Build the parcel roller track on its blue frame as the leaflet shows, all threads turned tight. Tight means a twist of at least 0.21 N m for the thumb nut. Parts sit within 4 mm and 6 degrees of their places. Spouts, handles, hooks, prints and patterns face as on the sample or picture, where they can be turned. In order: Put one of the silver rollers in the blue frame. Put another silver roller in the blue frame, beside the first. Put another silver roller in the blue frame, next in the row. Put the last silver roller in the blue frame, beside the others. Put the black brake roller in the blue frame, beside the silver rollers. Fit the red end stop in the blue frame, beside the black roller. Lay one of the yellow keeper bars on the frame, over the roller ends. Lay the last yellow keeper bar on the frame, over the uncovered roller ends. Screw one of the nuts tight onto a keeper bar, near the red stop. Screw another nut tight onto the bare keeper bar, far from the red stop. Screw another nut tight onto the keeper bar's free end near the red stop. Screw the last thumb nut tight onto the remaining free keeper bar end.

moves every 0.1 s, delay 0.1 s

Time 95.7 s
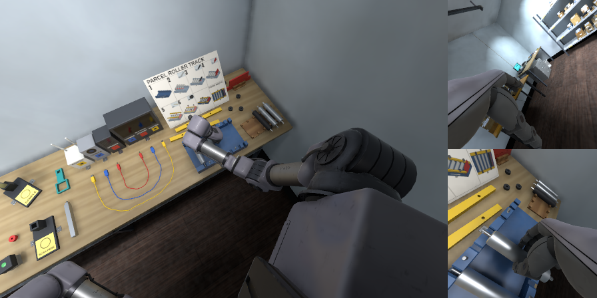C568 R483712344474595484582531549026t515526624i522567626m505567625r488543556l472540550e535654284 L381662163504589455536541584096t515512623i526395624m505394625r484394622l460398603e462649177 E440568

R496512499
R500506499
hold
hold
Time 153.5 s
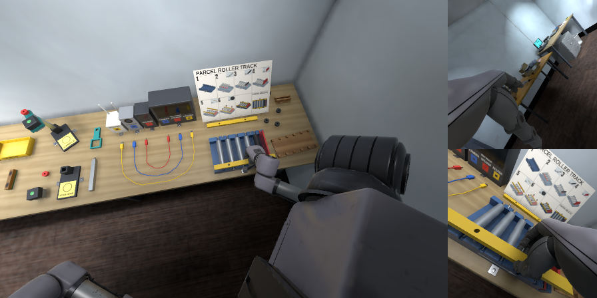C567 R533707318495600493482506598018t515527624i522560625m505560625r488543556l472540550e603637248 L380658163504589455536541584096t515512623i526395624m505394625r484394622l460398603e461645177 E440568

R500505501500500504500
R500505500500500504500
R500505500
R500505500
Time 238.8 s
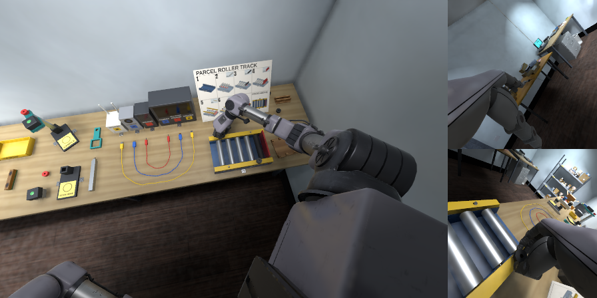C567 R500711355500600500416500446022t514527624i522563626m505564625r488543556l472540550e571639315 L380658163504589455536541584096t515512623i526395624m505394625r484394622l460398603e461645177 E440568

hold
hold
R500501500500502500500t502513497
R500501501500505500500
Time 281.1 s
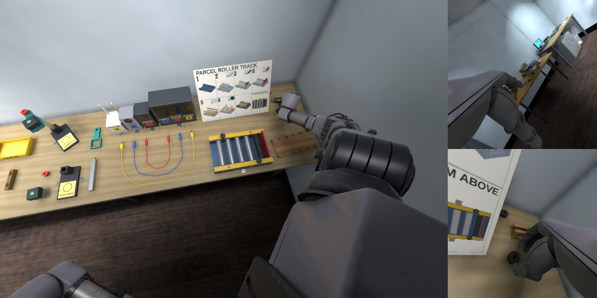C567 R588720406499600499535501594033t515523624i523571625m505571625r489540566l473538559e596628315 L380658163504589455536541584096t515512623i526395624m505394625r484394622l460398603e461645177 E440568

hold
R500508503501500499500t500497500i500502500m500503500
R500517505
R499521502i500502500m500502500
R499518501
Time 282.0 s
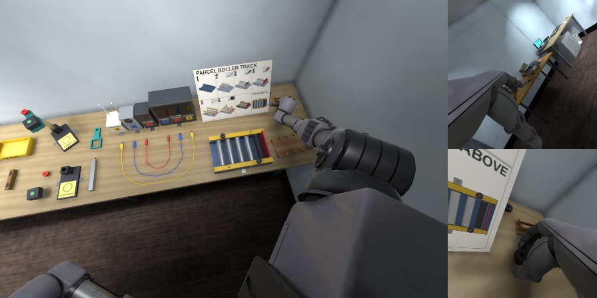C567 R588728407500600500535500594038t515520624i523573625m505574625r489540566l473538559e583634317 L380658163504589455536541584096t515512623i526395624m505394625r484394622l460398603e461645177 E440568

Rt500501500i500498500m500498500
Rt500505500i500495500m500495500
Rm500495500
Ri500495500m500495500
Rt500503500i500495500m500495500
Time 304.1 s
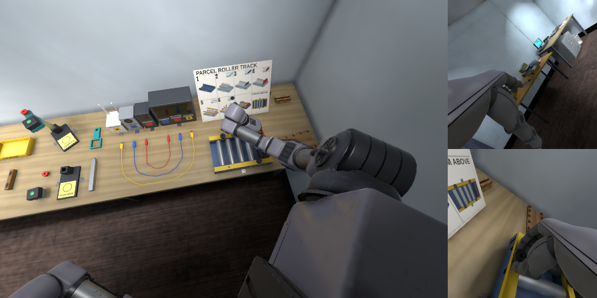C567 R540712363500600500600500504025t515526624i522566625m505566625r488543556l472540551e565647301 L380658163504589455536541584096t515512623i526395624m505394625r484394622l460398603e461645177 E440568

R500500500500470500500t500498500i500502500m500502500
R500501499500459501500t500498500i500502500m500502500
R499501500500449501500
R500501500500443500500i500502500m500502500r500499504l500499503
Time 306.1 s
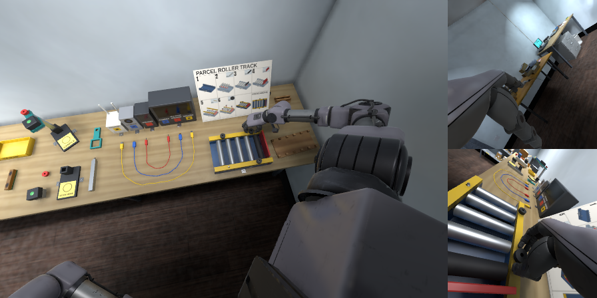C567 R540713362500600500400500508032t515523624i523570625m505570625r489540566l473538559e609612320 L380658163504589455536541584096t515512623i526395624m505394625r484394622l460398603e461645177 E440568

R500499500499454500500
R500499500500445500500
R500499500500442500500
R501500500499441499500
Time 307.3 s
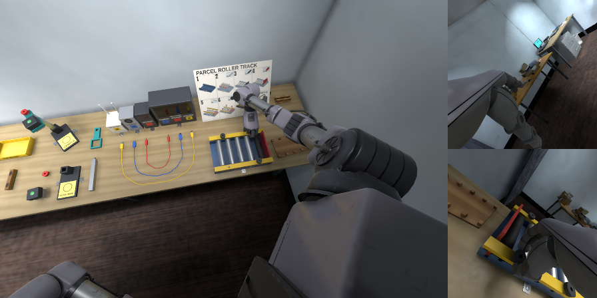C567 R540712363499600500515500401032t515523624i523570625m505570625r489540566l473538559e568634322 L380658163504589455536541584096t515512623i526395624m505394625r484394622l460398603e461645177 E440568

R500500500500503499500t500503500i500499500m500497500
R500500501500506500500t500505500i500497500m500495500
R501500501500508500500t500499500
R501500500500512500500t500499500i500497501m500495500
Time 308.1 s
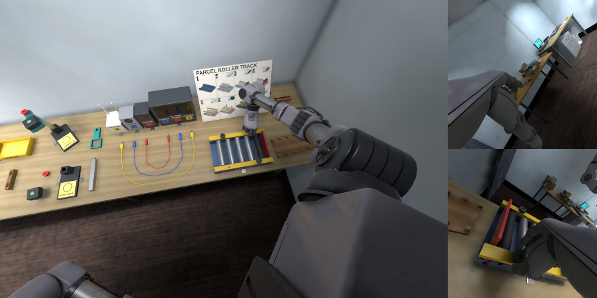C567 R540712362500600500482500402026t515524624i522565626m505564626r489540566l473538559e576631324 L380658163504589455536541584096t515512623i526395624m505394625r484394622l460398603e461645177 E440568

R500500501500559501500t500503500i500499500m500497499
R500500501500559501500t501508498i500498498m500494498r500500499l500500499
R500500501500557501500t501511498i500496498m500492498r500500497l500500497
R500500502501555500500t501511497i500495498m500492497
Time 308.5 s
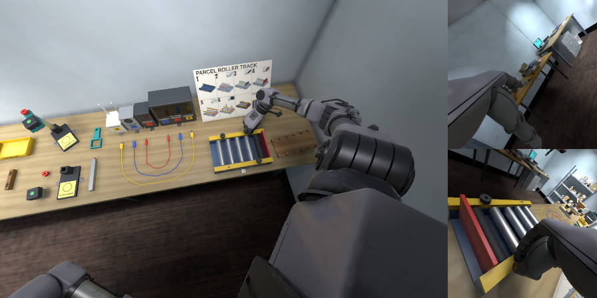C567 R540713362501600500417501444023t515526624i522563626m505564626r489540566l473538559e597619324 L380658163504589455536541584096t515512623i526395624m505394625r484394622l460398603e460645177 E440568

R500500501501547500500t500509498r500500497l500500498
R501500501501537501500i500494498m500492497r500500497l500500498
R501500501501533501500l500500498
R501500501501531501500r500500497l500500498
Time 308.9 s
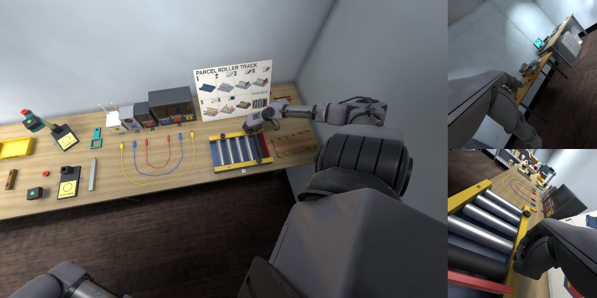C567 R540713362501600499400501507021t516527624i522563625m505564626r489540562l473538556e609612320 L380658163504589455536541584096t515512623i526395624m505394625r484394622l460398603e461645177 E440568

R501499501501530500500
R501500501501531500500r500501497l500501498
R501500501501531500500
R501500501501533500500
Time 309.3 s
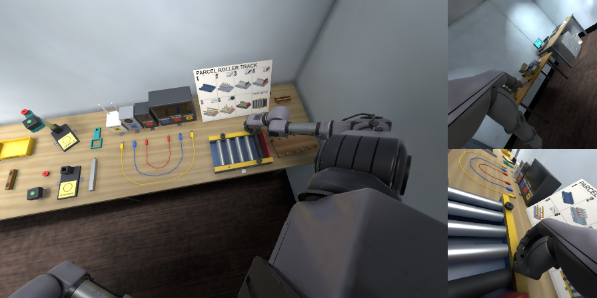C567 R539712362500600499413501550021t515527624i522563625m505564626r488541558l473538553e613619308 L380658163504589455536541584096t515512623i526395624m505394625r484394622l460398603e461645177 E440568

R501500501501540500500i500495499r500501498l500501498
R501500501501547499500
R501500502501552499500
R501500502501557499500
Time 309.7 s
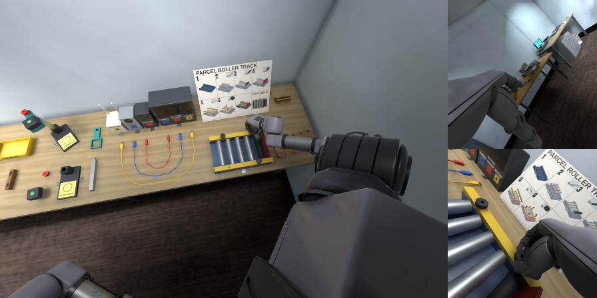C567 R539713363500600499452501588021t515527624i522563625m505564626r488542556l472539551e610629297 L380658163504589455536541584096t515512623i526395624m505394625r484394622l460398603e461645177 E440568

R502500501501558499500
R502500501500557499500
R501500500500557499500t500508498i500497499r500501500l500501500
R501500500500557499500t500509498i500496499
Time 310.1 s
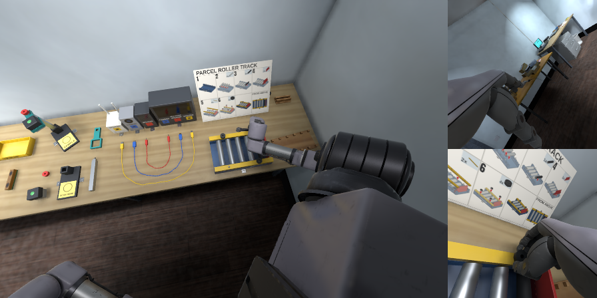C567 R539713363499600500532501595021t515527624i522562625m505564626r488542556l472540551e593642289 L380658163504589455536541584096t515512623i526395624m505394625r484394622l460398603e461645177 E440568

R501500499500558499500
R501500499499557499500
R501500499499553499500
R500499499499544499500
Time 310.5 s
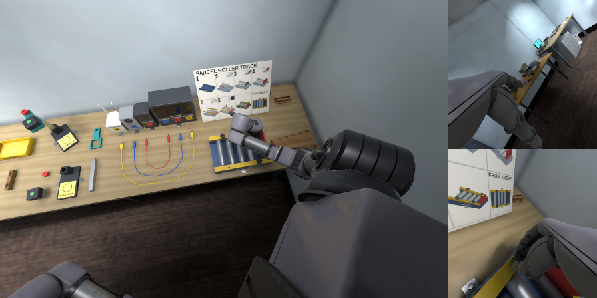C567 R540713364499600501592501540021t515527624i522562625m505564626r488543556l472540551e573648295 L380658163504589455536541584096t515512623i526395624m505394625r484394622l460398603e461645177 E440568

R500499499499529499500
hold
R500500499499502500500
hold
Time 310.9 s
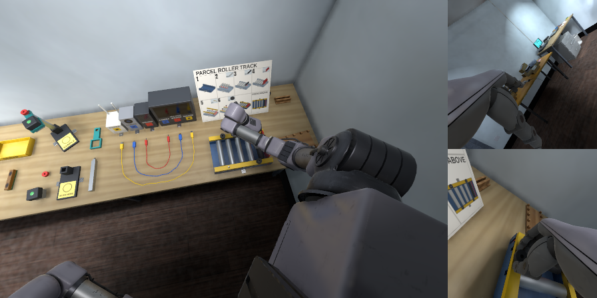C567 R540713364500600500600500498021t515527624i522563625m505564626r488543556l472540551e564647302 L380658163504589455536541584096t515512623i526395624m505394625r484394622l460398603e461645177 E440568

R500500500500500500500
hold
hold
hold
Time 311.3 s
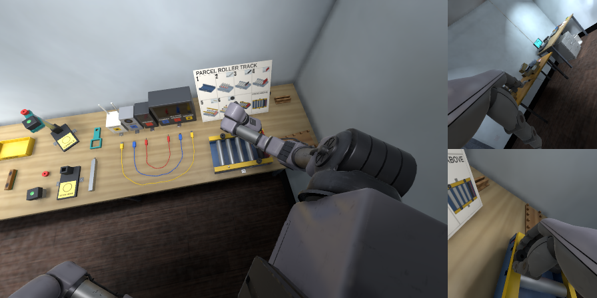C567 R540713364501600500600499497021t515527624i522562625m505564626r488543556l472540551e564647302 L380658163504589455536541584096t515512623i526395624m505394625r484394622l460398603e461645177 E440568

R500500500500500500500
hold
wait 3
R500500499500497501500t500505499i500498499m500496498
R499499499499494501500t500501500i500501500m500499500
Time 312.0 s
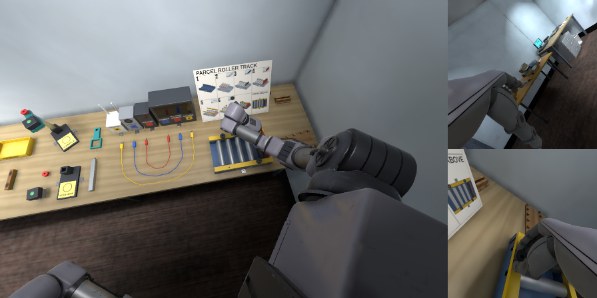C567 R540713364501600501600499497021t515527624i522562625m505564626r488543556l472540551e564647302 L380658163504589455536541584096t515512623i526395624m505394625r484394622l460398603e461645177 E440568

R499499499499490501500t500499500m500501500
R499500499500487500500m500501500
R500500499500478500500t499499500i500500499
R499500500500468500500t500499500i500501500m500501500
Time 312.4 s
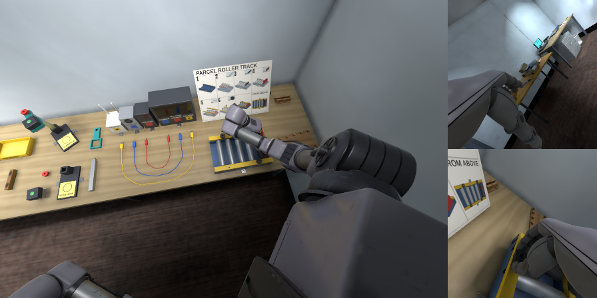C567 R540712363500600500599500514025t516525624i522565626m505565626r488543556l472540551e566647300 L380658163504589455536541584096t515512623i526395624m505394625r484394622l460398603e461645177 E440568

R500501500500457500500t500495500i500504500m500504500
R499501500500447501500m500505500
R500500499500443501500t500498500
R500499500501443501500t500501500i500503500m500502499r500498505l500499504
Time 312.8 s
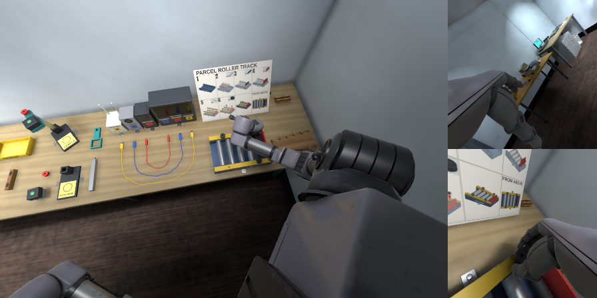C567 R539713363500600499570501572033t515521624i522568625m505570626r488543556l472540551e578648292 L380658163504589455536541584096t515512623i526395624m505394625r484394622l460398603e461645177 E440568

R500500500501443501500t500502500i500502500r500497506
R500500499500442501500r500498507l500499504
R500500499500441501500r500499505l500499504
R500499499500442501500r500500504l500499504
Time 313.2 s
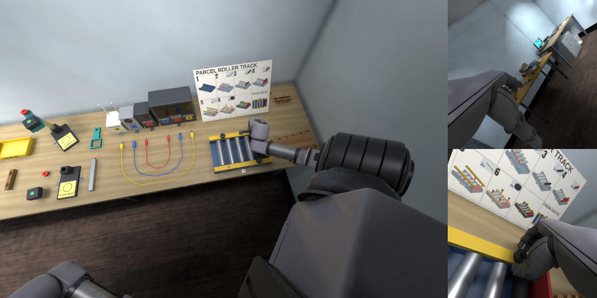C567 R539713363501600500495500600033t515523624i523571625m505571625r489540563l473539555e599639290 L380658163504589455536541584096t515512623i526395624m505394625r484394622l460398603e461645177 E440568

R500499499500447502500l500499503
R501499500499453502500l500499502
R501500501499458501500
R501500501500465501500
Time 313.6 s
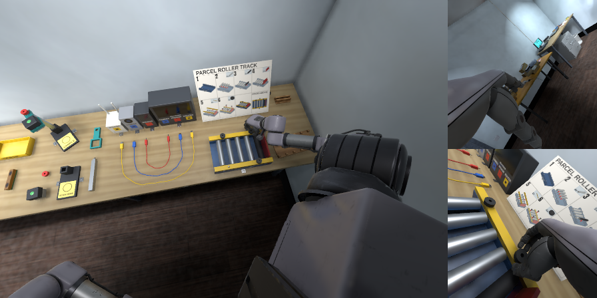C567 R539713362500600500430500571033t515523624i523571625m505571625r489540566l473538559e611625300 L380658163504589455536541584096t515512623i526395624m505394625r484394622l460398603e460645177 E440568

R500500501500468501500
R501500500500469500500
R501499500499469499500
R500499500499469499500
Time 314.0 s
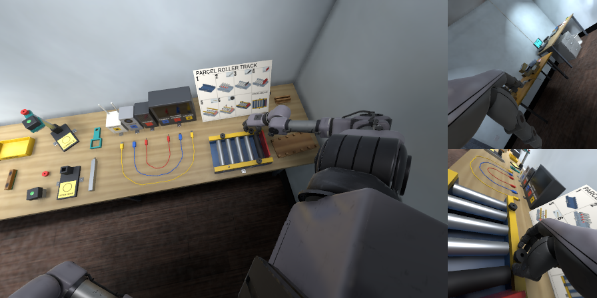C567 R540713362500600501405500532033t515523624i523571625m505571625r489540566l473538559e612617311 L380658163504589455536541584096t515512623i526395624m505394625r484394622l460398603e461645177 E440568

R499498500499468500500
R500499500499468500500
R500499500499460500500
R500499500499449500500
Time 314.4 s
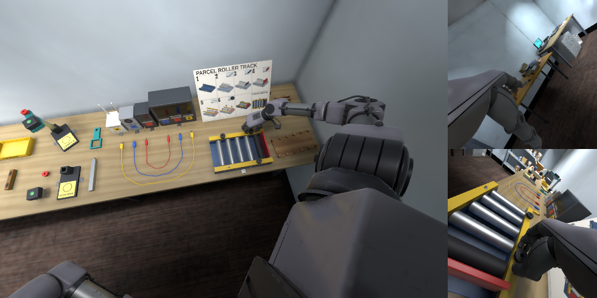C567 R540713362501600501403501478033t515523624i523571625m505571625r489540566l473538559e604614323 L380658163504589455536541584096t515512623i526395624m505394625r484394622l460398603e461645177 E440568

R500499500499443500500
R501500500499442500500
R501500500499441499500
R501500500499441499500
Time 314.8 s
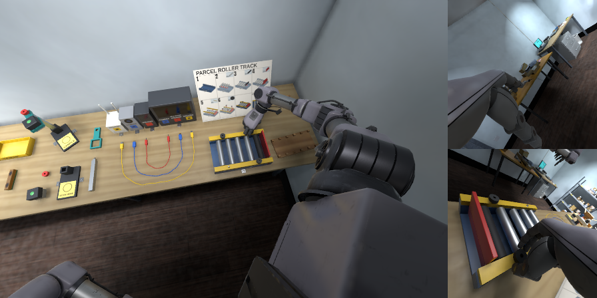C567 R540713363499600501440500420033t515523624i523571625m505571625r489540566l473538559e591623324 L380658163504589455536541584096t515512623i526395624m505394625r484394622l460398603e461645177 E440568

R500500500500445498500
R501500500500452498500
R501499500500469498500
hold
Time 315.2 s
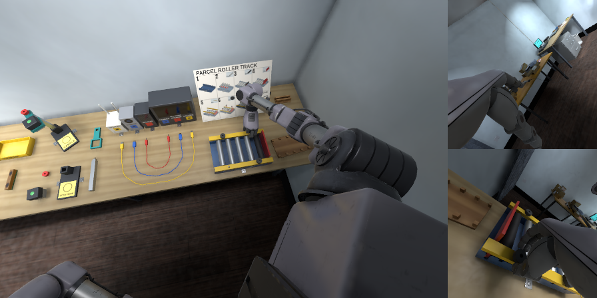C567 R540713363498600500509500400033t515523624i523571625m505571625r489540566l473538559e571633323 L380658163504589455536541584096t515512623i526395624m505394625r484394622l460398603e461645177 E440568

R501499500500497498500
R500500500
hold
Ri500499500m500499500
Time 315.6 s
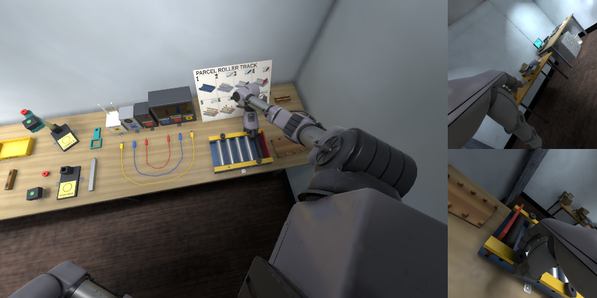C567 R540712363499600500515500401033t515523624i523571625m505571625r489540566l473538559e568634322 L380658163504589455536541584096t515512623i526395624m505394625r484394622l460398603e461645177 E440568

R501500500500502499500t500504500i500495500m500496500
R501500500500505500500m500495500
R500500500500508500500t499504500i499494500m500495500
R500500500500511500500t500499500i499494500m500495500
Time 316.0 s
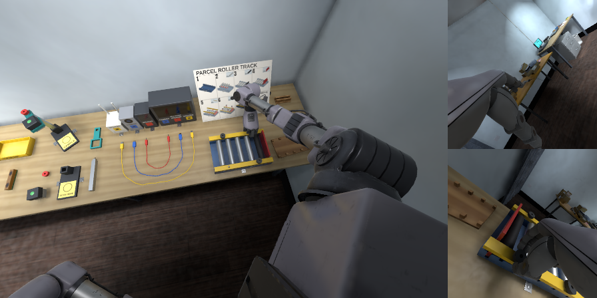C567 R540712363500600500510500401026t515525624i522566625m505567625r489540566l473538559e568634322 L380658163504589455536541584096t515512623i526395624m505394625r484394622l460398603e461645177 E440568

R500500499500520500500i499494500m500495500
R500500500500530500500t500501500i500498500m500499500
R500500500500541500500t500506499i500497499m500499499
R499500501501551500500t501511498i500496498m500497498r500500497l500500498
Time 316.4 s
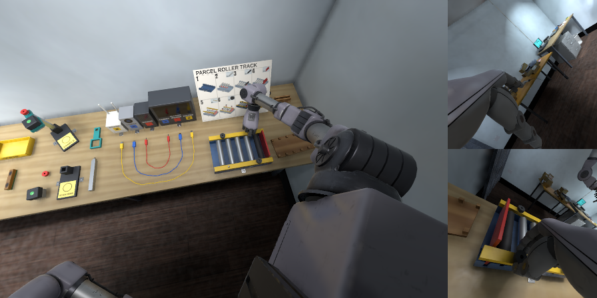C567 R540713362501600500477500403024t515524624i522562626m505565626r489540566l473538559e575631324 L380658163504589455536541584096t515512623i526395624m505394625r484394622l460398603e460645177 E440568

R499500500501557501500t501512497i500494497m500494497
R499499501500558501500m500494498r500500497l500500497
R499499501500558501500r500500497
R500500501501556500500l500500498
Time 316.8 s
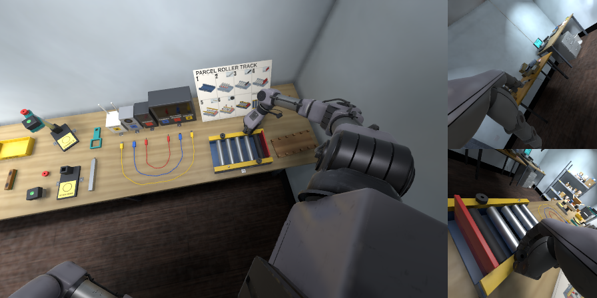C567 R540713362501600500414501448022t515527624i522563625m505565625r489540562l473538557e595620324 L380658163504589455536541584096t515512623i526395624m505394625r484394622l460398603e460645177 E440568

R500500501501550501500i499493499r500500497l500500498
R500500501501538501500t500509498r500501497l500500498
R501500501501533501500
R501500501501531500500r500501498l500501498
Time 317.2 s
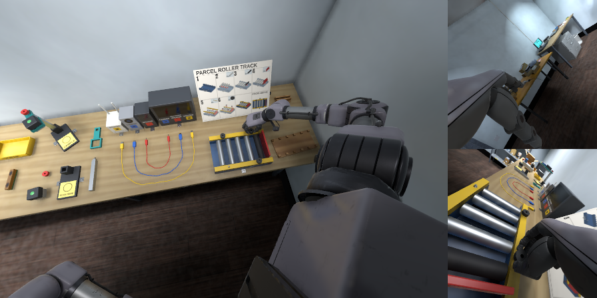C567 R540713362501600499401501512022t515527624i522563626m505565625r488541558l473538554e608612320 L380658163504589455536541584096t515512623i526395624m505394625r484394622l460398603e461645177 E440568

R501500501501530500500
R501500501501531500500
R501500501501531500500r500501499l500501498
R501500502501532500500
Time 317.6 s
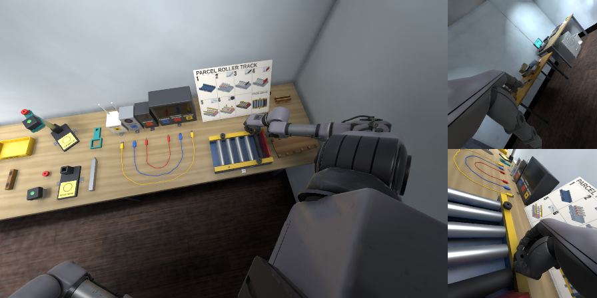C567 R539713362500600499415500553022t515527624i522563626m505565625r488542557l473539553e612619308 L380658163504589455536541584096t515512623i526395624m505394625r484394622l460398603e461645177 E440568

R501500502501538500500
R501500501501545499500
R501500501501551499500
R501500502501555499500
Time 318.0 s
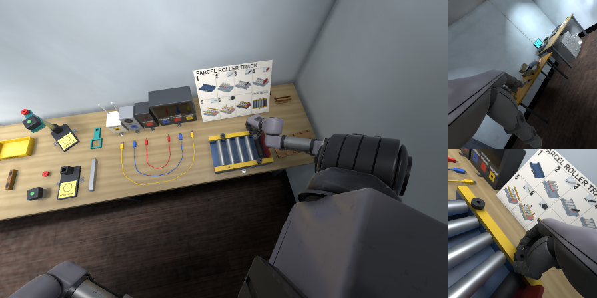C567 R539713363500600499457501590022t515527624i522563626m505565625r488542556l472539551e610628297 L380658163504589455536541584096t515512623i526395624m505394625r484394622l460398603e461645177 E440568

R502500501501558499500
R502500501500559499500
R502500500500558499500
R502500500500557499500
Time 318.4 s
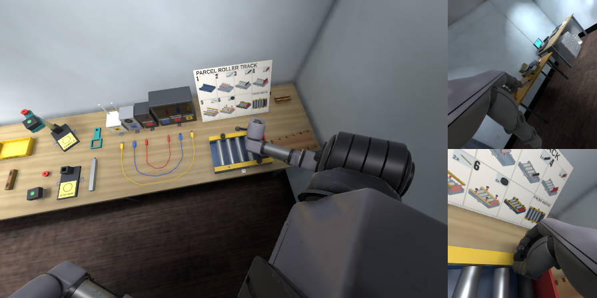C567 R539713363499600500537500593022t515527624i522562626m505564625r488542556l472539551e594642289 L380658163503589455536541584096t515512623i526395624m505394625r484394622l460398603e461645177 E440568

R501499500500558499500
R501499499499557499500
R501499499499553499500
R501499499499548499500
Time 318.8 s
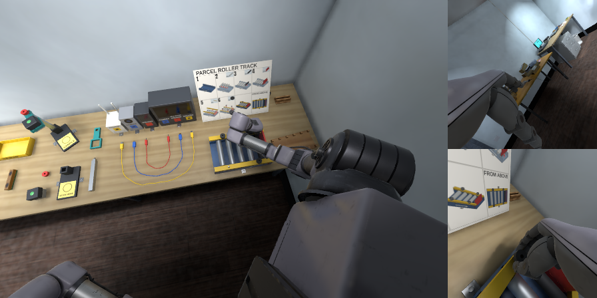C567 R540713364499600501594500535022t515527624i522562626m505565625r488542556l472539551e574648294 L380658163504589455536541584096t515512623i526395624m505394625r484394622l460398603e461645177 E440568

R500499499499532499500
R500499499499514500500
hold
hold
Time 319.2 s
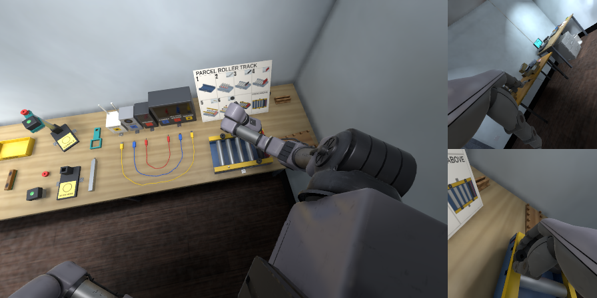C567 R540713364500600501600500497022t515527624i522562626m505564625r488542556l472539551e564647302 L380658163504589455536541584096t515512623i526395624m505394625r484394622l460398603e461645177 E440568

R500500499500500500500
hold
hold
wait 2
R499500499499496501500t500505499i500497499m500497499
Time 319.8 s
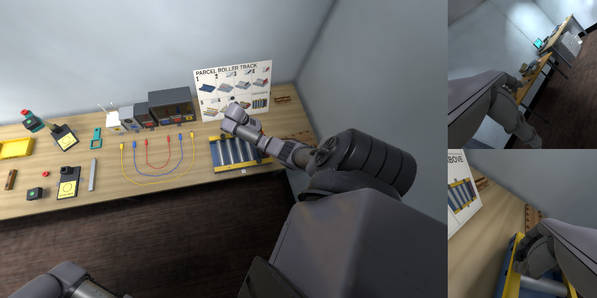C567 R540713364501600501600499497022t515527624i522562626m505564625r488542556l472539551e564647302 L380658163504589455536541584096t515512623i526395624m505394625r484394622l460398603e461645177 E440568

R499499499499493501500t500499500i500499500m500499500
R499499499499490501500i500501500m500501500
R499500500500487500500
R500500500500478500500t500499500i500500499m500501500
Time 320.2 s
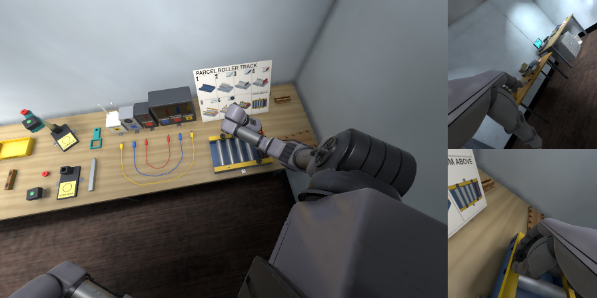C567 R540712363500600500600500507025t515525624i522565626m505566626r488542556l472539551e565647301 L380658163504589455536541584096t515512623i526395624m505394625r484394622l460398603e460645177 E440568

R499500500500468501500t500498500i500500499m500501500
R500501500500456501500t500495500i500504500m500505500
R500501500500447500500i501508500r500498505l500499504
R500501499500443500500t500498500i501506500r500498506l501498505
